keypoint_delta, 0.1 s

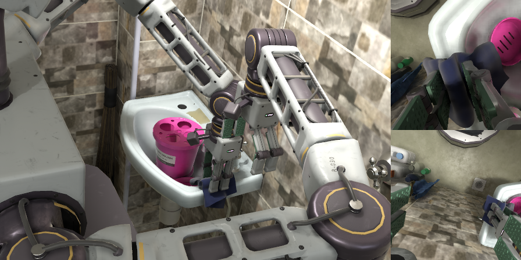R 183 628 860, 0 100 0, -43 0 90, 112. L 156 838 1024, 1 100 0, -43 1 90, 29. Camera 1634, 7 56 82, 99 -13 0

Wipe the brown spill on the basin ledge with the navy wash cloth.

R499500501501500500501500500 L499497502502500494494501510
